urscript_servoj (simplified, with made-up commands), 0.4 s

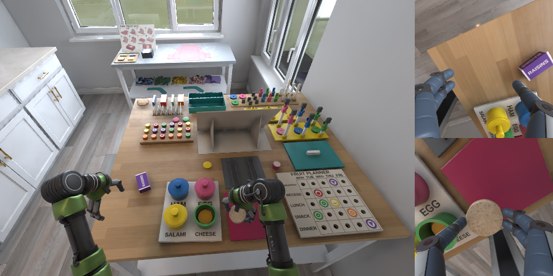R joints -4 -6 124 -147 93 -48, 431 -136 951, 0 0 -100, -48 -88 0, 61, tips 0 -38 146, 12 39 147, -12 39 147. L joints 26 4 122 30 -96 140, 474 348 998, 0 0 -100, 90 -43 0, 103, tips 0 60 145, 12 -60 146, -12 -59 146. Torso joints 683. Base. Camera 114 -3 1691, 70 -3 -71, -5 -100 0
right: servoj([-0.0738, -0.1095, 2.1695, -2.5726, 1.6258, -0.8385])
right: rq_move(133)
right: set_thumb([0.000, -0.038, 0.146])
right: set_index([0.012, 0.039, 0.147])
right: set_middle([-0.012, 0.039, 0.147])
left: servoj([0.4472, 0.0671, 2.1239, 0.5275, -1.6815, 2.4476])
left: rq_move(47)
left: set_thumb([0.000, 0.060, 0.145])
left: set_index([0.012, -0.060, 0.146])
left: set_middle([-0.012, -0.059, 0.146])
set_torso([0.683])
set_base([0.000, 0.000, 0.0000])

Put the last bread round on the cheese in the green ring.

right: servoj([-0.3332, 0.0234, 2.0755, -2.5826, 1.6352, -0.7842])
right: rq_move(164)
right: set_thumb([0.000, -0.034, 0.145])
right: set_index([0.012, 0.036, 0.146])
right: set_middle([-0.012, 0.036, 0.146])
left: servoj([0.4479, 0.0667, 2.1244, 0.5285, -1.6817, 2.4475])
left: rq_move(48)
set_base([0.000, 0.000, 0.0001])
